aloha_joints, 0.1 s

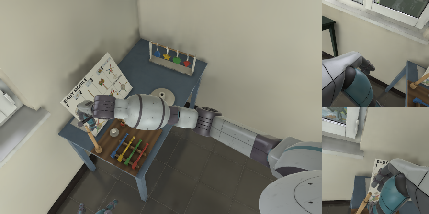R joints 69 12 -48 86 22 -86 60, 833 66 319, 3 20 -98, 99 -16 -1, 40, tips 21 28 153, 34 88 155, 9 88 155. L joints 3 29 -1 135 13 -73 90, 547 262 222, 43 -54 -72, -63 -75 19, 119, tips 21 14 152, 30 -130 154, 6 -130 154. Torso joints 527. Base. Camera 248 224 1251, 36 -41 -84, -73 -68 2
[0.052, 0.512, -0.011, 2.352, 0.234, -1.275, 1.572, 1.00, 0.021, 0.014, 0.152, 0.030, -0.130, 0.154, 0.006, -0.130, 0.154, 1.206, 0.212, -0.837, 1.509, 0.383, -1.493, 1.042, 0.33, 0.021, 0.028, 0.153, 0.034, 0.088, 0.155, 0.009, 0.088, 0.155, 0.527, 0.000, 0.000, 0.000]

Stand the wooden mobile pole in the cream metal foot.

[0.052, 0.512, -0.010, 2.352, 0.235, -1.276, 1.572, 1.00, 0.021, 0.013, 0.152, 0.030, -0.130, 0.154, 0.006, -0.130, 0.154, 1.196, 0.211, -0.840, 1.500, 0.375, -1.477, 1.042, 0.34, 0.021, 0.027, 0.153, 0.034, 0.088, 0.155, 0.009, 0.088, 0.155, 0.527, 0.000, 0.000, 0.000]
